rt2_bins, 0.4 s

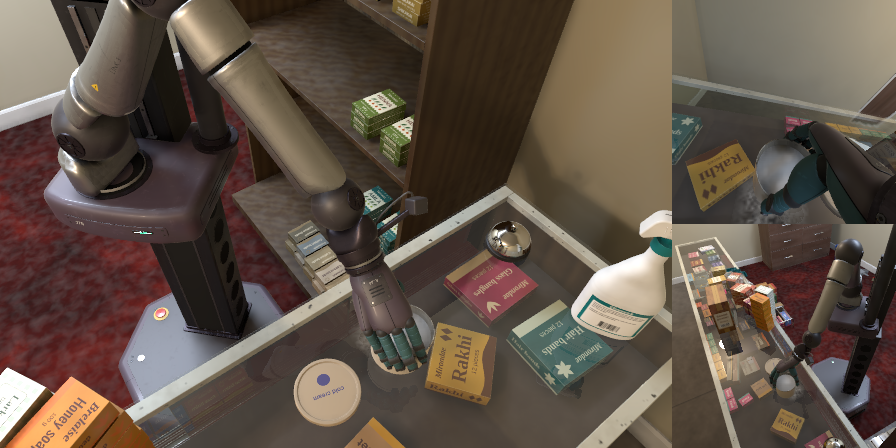R 248 557 59, -9 32 -94, 91 40 5, 86, tips 15 -4 125, 21 96 126, 4 98 125, -13 95 122, -28 93 108. Camera 640 510 760, -64 -11 -76, -17 99 0

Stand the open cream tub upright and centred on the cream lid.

0 128 128 146 128 128 128 66 128 128 128 128 128 128 128 128 128 128 128 128 128 128 128
